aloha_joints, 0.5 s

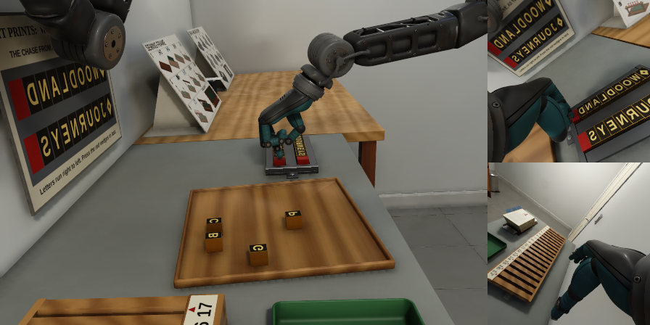R joints 16 20 6 118 21 -97 4, 531 -331 1217, 0 0 -100, 100 0 0, 96, tips 15 -12 123, 21 106 124, 4 106 125, -13 107 122. L joints -6 35 -75 119 12 -48 -16, 77 -34 924, -1 1 -100, -1 100 1, 0, tips 21 -44 80, 18 -48 125, 6 -44 74, -10 -40 66. Torso joints 677. Camera 894 -45 1213, -93 -8 -35, -5 100 -8
[-0.105, 0.603, -1.316, 2.075, 0.209, -0.844, -0.273, 0.00, 0.021, -0.044, 0.080, 0.018, -0.048, 0.125, 0.006, -0.044, 0.074, -0.010, -0.040, 0.066, 0.287, 0.342, 0.102, 2.054, 0.359, -1.700, 0.071, 1.00, 0.015, -0.012, 0.123, 0.021, 0.106, 0.124, 0.004, 0.106, 0.125, -0.013, 0.107, 0.122, 0.677]

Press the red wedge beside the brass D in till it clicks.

[-0.098, 0.599, -1.319, 2.018, 0.222, -0.794, -0.287, 0.00, 0.021, -0.044, 0.080, 0.017, -0.049, 0.124, 0.006, -0.044, 0.075, -0.010, -0.040, 0.067, 0.288, 0.341, 0.101, 2.054, 0.358, -1.700, 0.072, 1.00, 0.015, -0.012, 0.123, 0.021, 0.106, 0.124, 0.004, 0.106, 0.125, -0.013, 0.107, 0.122, 0.677]
